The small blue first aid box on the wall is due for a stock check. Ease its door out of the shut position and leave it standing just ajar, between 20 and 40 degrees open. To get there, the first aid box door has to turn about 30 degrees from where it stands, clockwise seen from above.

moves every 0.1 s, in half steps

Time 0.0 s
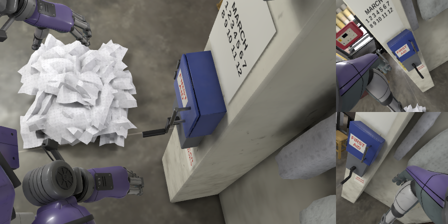C568 R493724292500600500598500519096t515488623i521606624m504606625r487607622e486692215 L461708372500600500402500481096t515512623i521394624m504394625r487393622e384710379

Lr500501500
L503502500495496496500t500494501i500506501m500506500r500506500
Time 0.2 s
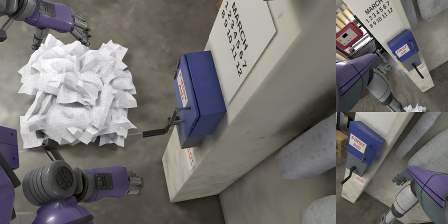C568 R493724292500600500598500519096t515488623i521606624m504606625r487607622e486692215 L461708372500600500402500481096t515512623i521395624m504394625r487394622e384710379

L506506499489490491500t500489501i500511501m500512500r500512500
L514512498483486487500t500489501i500512501m500512500r500512500
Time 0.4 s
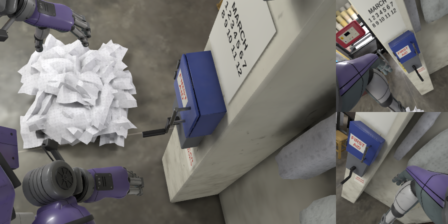C568 R493724292500600500598500519096t515488623i521606624m504606625r487607622e486692215 L462708372503600496403502478091t515506624i521401625m504399625r487399622e384712380

L524520495478484483500t500488500i500512500m500512500r500512500
L537528491476482482500t500488500i500511500m500512500r500512500
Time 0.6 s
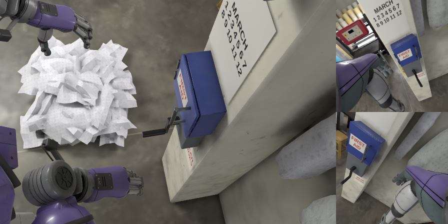C568 R493724292500600500598500519096t515488623i521606624m504606625r487607622e486692215 L464710371509599489404506472077t515500624i521408626m504407625r488407622e385716382

L548536487475480481500t500488500i500511500m500512500r500512500
L555542484475480481500t500487500i500511500m500512500r500512500
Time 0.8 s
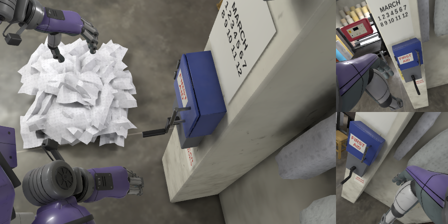C568 R493724292500600500598500519096t515488623i521606624m504606625r487607622e486692215 L471715369519596479408510463058t515490624i521417626m504417625r488417622e386721385

L560548481475480481500t500499500i500501500m500501500r500505500
L567552478475478481500t501487499i500506499m500503499r500504500e544570528
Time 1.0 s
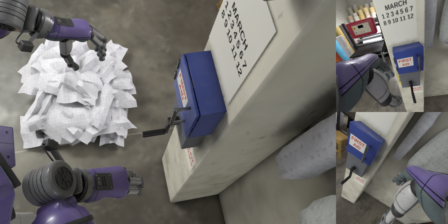C568 R493724292500600500598500519096t515488623i521606624m504606625r487607622e486692215 L478720367528592472412513455052t515487624i521419626m504419625r488421622e390728388

L567548478476480482500t499500500i500503500m500503500r500502500e519544515
L568548477476480482500t500497500i500505500m500505500r500503500e493516502
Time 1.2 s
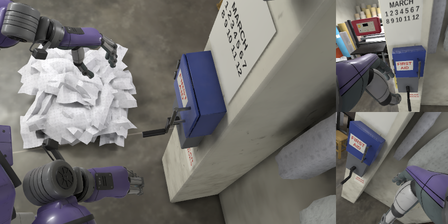C568 R493724292500600500598500519096t515488623i521606624m504606625r487607622e486692215 L486725364536587467416514447045t515482624i521423625m504422625r488422622e393734390

L567550476476480479500t499500500m500504500e485502496
L565552477475480481500t501484497i500508499m500503499r500502500
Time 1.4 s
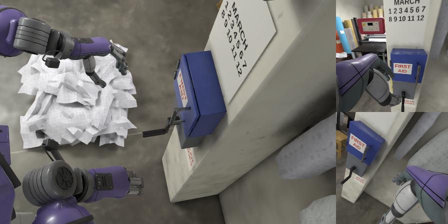C568 R493724292500600500598500518096t515488623i521606624m504606625r487607622e486692215 L493730361545581462421515440043t515482624i521424625m504424625r488424622e392734390

L567550478475480481500t500498500i500501500m500501500
L567550478475480481500t501490499i500506499m500504500
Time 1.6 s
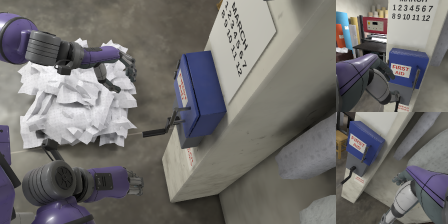C568 R493724292500600500598500519096t515488623i521606624m504606625r487607622e486692215 L500735359552574459427515434034t515476623i521428625m504425625r488424622e393735390

L568550477475478481500t500507501i500497500m500500501
L565548474475478481500
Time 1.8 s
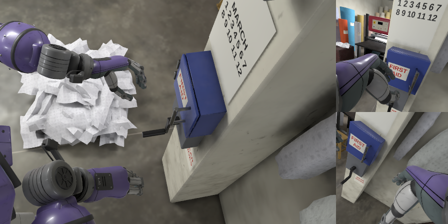C568 R493724292500600500598500519096t515488623i521606624m504606625r487607622e486692215 L508740356560567456433513427034t516476624i521428625m504426625r488424622e398738392

L561544476476480479500
L553538480476480479500
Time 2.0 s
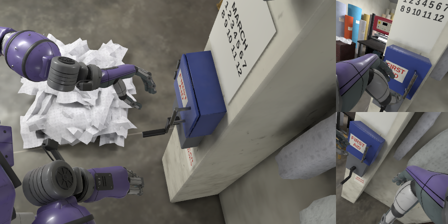C568 R493724292500600500598500519096t515488623i521606624m504606625r487607622e486692215 L512743355566560456437512423039t515480624i521426625m504425625r488424622e404743393

L547532481473478479500
L538524484475478481500
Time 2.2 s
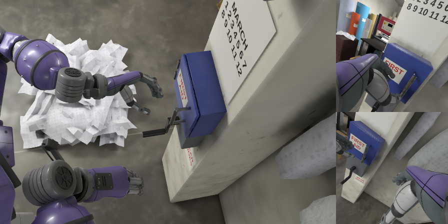C568 R493724292500600500598500519096t515488623i521606624m504606625r487607622e486692215 L519746352575549456446507416040t515481624i521425625m504425626r488424622e409749393

L530520488475480481500
L520516490478482483500
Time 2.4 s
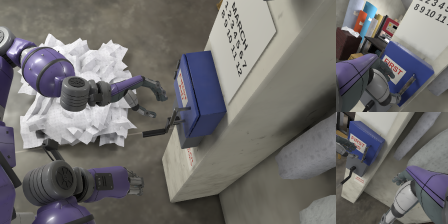C568 R493724292500600500598500519096t515488623i521606624m504606625r487607622e486692215 L522748351581540457452503412040t515481624i521425625m504425626r488424622e414754393

L513510493483486487500e524526495
L506504495489490491500
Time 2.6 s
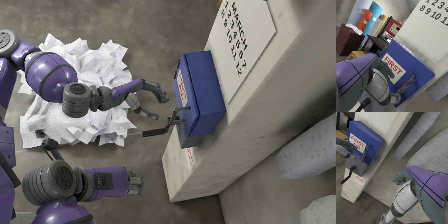C568 R493724292500600500598500519096t515488623i521606624m504606625r487607622e486692215 L523749350585534459456500410040t515481624i521425625m504425626r488424622e416757392

hold
L500502500
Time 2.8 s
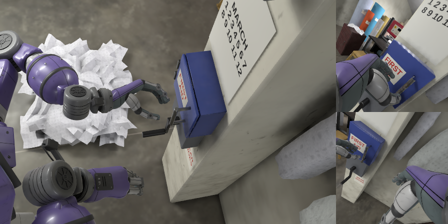C568 R493724292500600500598500519096t515488623i521606624m504606625r487607622e486692215 L523749350586532460457500410040t515481624i521425625m504425626r488424622e417758392

hold
Lm500501500r500501500
L509504495t500495501i500504501m500505500r500505500
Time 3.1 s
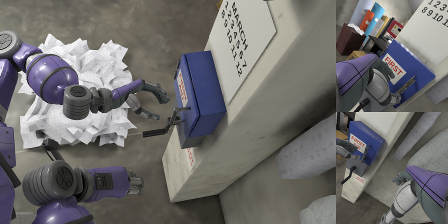C568 R493724292500600500598500519096t515488623i521606624m504606625r487607622e486692215 L523749350585533460457500410040t515481624i521425625m504425626r488425622e417758392

L524512488
L539518482t500495500i500504500m500505500r500505500
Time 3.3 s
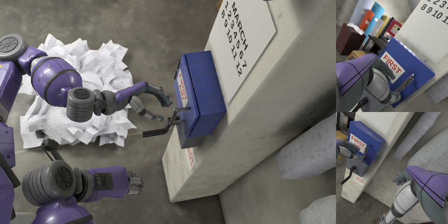C568 R493724292500600500598500519096t515488623i521606624m504606625r487607622e486692215 L526750349585533460457500410033t515477625i521429626m504429626r488429622e421760391

L543518480t500494500i500506500m500506500r500505500
L539514482t500494500i500506500r500505500
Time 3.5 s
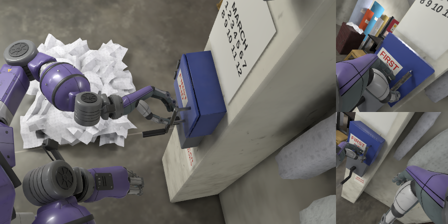C568 R493724292500600500598500519096t515488623i521606624m504606625r487607622e486692215 L531752346585533459457500410027t515474625i521432626m504433626r488432622e426765389

L528510486i500505500m500506500r500505500
L517508491t500495500i500506500m500506500r500505500
